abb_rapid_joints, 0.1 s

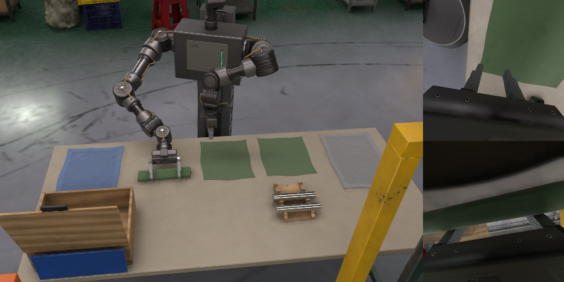R joints 68 18 -94 77 4 -41 -96, 766 -37 32, 89 30 -34, -32 95 0, 108. L joints 111 12 -114 107 -66 14 112, 485 99 78, 0 0 -100, 95 32 0, 42. Torso joints 638. Base. Camera 1967 414 1259, -76 -16 -63, -22 98 1
T_ROB_R: MoveAbsJ [68.3,18.2,-93.9,77.0,4.2,-41.2,-96.3], vmax, fine, tool0;
T_ROB_R: g_MoveTo 107.9;
T_ROB_L: MoveAbsJ [111.3,12.4,-114.2,107.3,-65.5,14.1,112.2], vmax, fine, tool0;
T_ROB_L: g_MoveTo 42.1;
Set_torso [637.5];
Set_base [0.0,0.0,0.0];

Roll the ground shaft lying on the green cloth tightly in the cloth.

T_ROB_R: MoveAbsJ [68.3,16.8,-93.4,73.7,3.3,-39.2,-95.6], vmax, fine, tool0;
T_ROB_R: g_MoveTo 108.0;
T_ROB_L: MoveAbsJ [111.3,12.4,-114.3,107.2,-65.5,14.2,112.1], vmax, fine, tool0;
